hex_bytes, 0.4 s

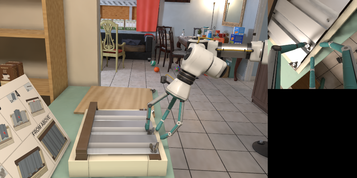R 95 398 718, -41 91 -7, 89 42 15, 55, tips 0 -34 199, 29 17 199, -29 17 199. Base. Camera 483, 1 32 95, 100 -4 0

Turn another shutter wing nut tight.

84B8FA78C800800800AC68007FC800800800800800800800800800800
